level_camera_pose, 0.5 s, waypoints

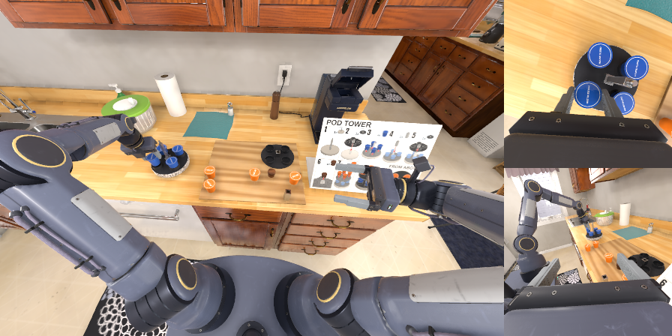R 244 385 266, -93 18 33, 35 7 93, 110. L -443 543 509, -5 96 29, 98 0 18, 50. Base. Camera 1548, 0 77 63, 100 0 0
R561596317407518533535507593110 L389636377495596529598500518050 B500500500

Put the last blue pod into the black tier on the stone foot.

L389642377495596529598500518062
